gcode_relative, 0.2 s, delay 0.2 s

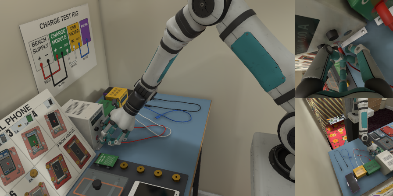R 686 -128 39, 53 37 -76, -84 16 -51, 0, tips 0 0 128, 17 -6 147, 9 9 132, -9 7 133, -18 -6 147. Base. Camera 272 520 647, 30 -81 -50, -94 -33 -4

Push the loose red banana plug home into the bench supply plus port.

G91 G1 X1.2 Y-0.2 Z0.3 A0.1 B-0.5 C-0.5 S0.0
M100 (base) -0.3 -0.1 0.0
